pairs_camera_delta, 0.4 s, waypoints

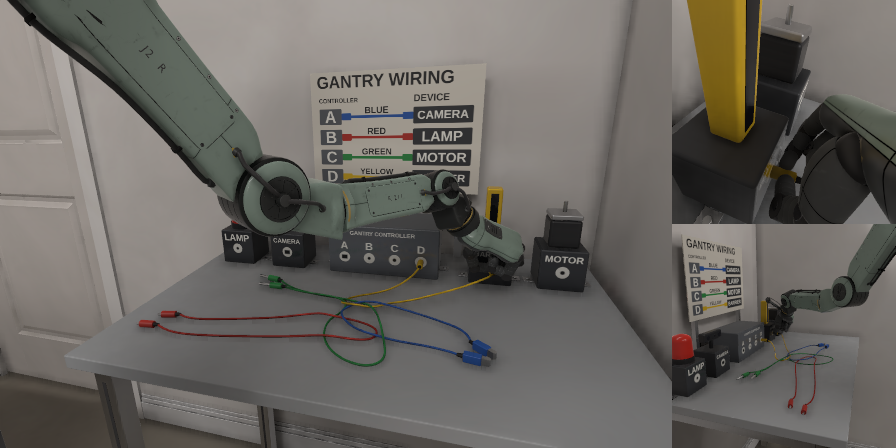R 336 104 866, 15 75 65, 96 4 -26, 0, tips 20 42 129, 24 67 132, 8 54 75, -14 51 68. Base. Camera 398, -3 -96 -29

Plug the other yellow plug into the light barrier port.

position x=+0 y=+0 z=+1 rotation rx=+0.1 ry=-0.1 rz=-0.1 grip=+1 thumb thumb_x=+0 thumb_y=-1 thumb_z=+0 index index_x=+0 index_y=+1 index_z=+0 middle middle_x=+0 middle_y=+0 middle_z=+0 ring ring_x=+0 ring_y=+0 ring_z=+0 | base forward=+0 left=+0 turn_left=+0.0
